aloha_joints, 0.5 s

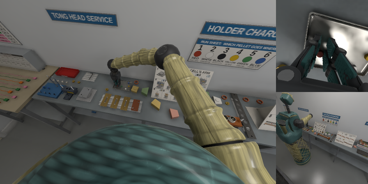R joints 93 -20 52 60 -66 -59 75, 710 363 872, 0 -1 -100, -4 -100 1, 15. Torso joints 795. Base. Camera 121 17 1633, 57 14 -81, 23 -97 0
[1.619, -0.342, 0.904, 1.054, -1.146, -1.031, 1.302, 0.14, 0.795, 0.000, 0.000, 0.000]

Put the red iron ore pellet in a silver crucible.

[1.669, -0.313, 0.925, 1.115, -1.139, -1.040, 1.317, 0.11, 0.799, 0.000, 0.000, 0.000]
